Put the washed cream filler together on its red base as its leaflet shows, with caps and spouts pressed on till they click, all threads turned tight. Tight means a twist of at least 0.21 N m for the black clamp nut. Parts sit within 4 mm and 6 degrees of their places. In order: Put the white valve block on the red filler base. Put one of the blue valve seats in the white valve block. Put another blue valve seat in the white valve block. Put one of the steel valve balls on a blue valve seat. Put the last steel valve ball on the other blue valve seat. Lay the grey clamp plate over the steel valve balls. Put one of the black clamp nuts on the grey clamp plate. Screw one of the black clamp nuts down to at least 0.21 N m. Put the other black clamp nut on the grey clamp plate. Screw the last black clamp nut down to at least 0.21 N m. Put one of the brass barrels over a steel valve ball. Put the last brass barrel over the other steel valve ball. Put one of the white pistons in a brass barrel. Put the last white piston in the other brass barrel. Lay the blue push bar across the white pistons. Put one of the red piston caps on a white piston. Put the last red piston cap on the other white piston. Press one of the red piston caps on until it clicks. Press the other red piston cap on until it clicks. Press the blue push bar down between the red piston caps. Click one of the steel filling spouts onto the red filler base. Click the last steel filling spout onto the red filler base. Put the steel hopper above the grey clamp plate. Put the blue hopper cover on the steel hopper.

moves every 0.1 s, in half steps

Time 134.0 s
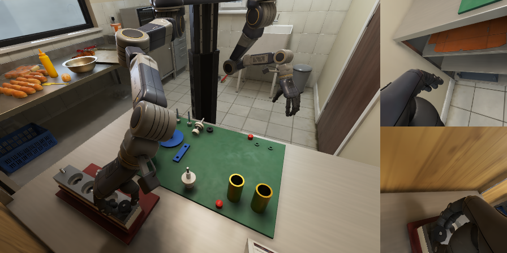C539 R455601301500600500405500470030t515525624i524569626m506570625r490542556l478542551e458533384 L610623432498600509475491596096t515512623i521394624m504394625r487393622l472396602e562596511

Ri500503500r500499502l500499502
R501500503500498500500r500499504l500499503
R499498502500470500500i499501500l501497504e465482511
R499498502500434500500r500499506l501499505
R499498506500414500500
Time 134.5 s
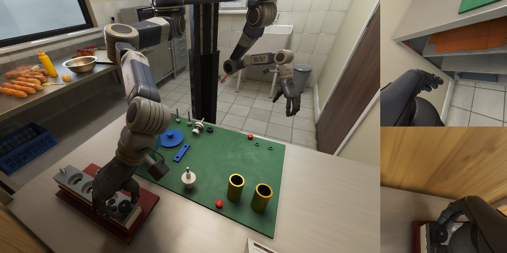C539 R455601301500600500419500441032t515524624i524571626m506570625r490540562l478539556e450530387 L610623432498600509475491596096t515512623i521394624m504394625r487393622l472396602e562595511

R499498506500402500500r500500504l500500503e405490549
R501498503500398500500i500499500r500500502
R501498503500406500500r500500502l500500502
R502496501498418499500e457524534
R502498501498428499500l501500501 Le503500499
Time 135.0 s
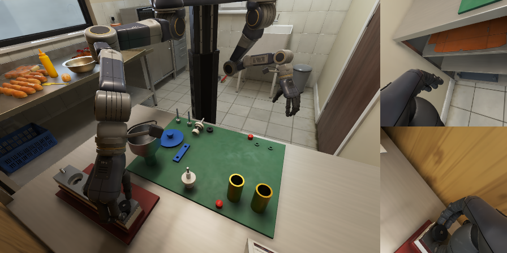C539 R455601302499600500491500400031t515524624i524570626m506570625r490540566l478539559e431532399 L610624432498600509475491596096t515512623i521394624m504394625r487393622l472396602e563597510

R501496503498434499500
R499496502498438499500
R498502504500438500500
R501498503500436500500
R502498501501436503500t500505500i500495500m500495500
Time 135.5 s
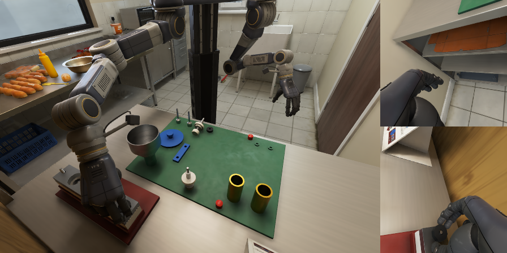C539 R455601301501600500548500412031t515524624i524570626m506570625r490540566l479539560e431542400 L610623432498600509475491596096t515512623i521394624m504394625r487393622l472396602e563596511

R502498501499438502500
R503498504499444502500i500494500m500495500
R502500505500464500500t499500500i500498500m500499500
R500498504500492500500t500506499i499496499m500498499r500500499l500500499
R500498504499524502500t501513497i499493498m500495498r500500497l500500497
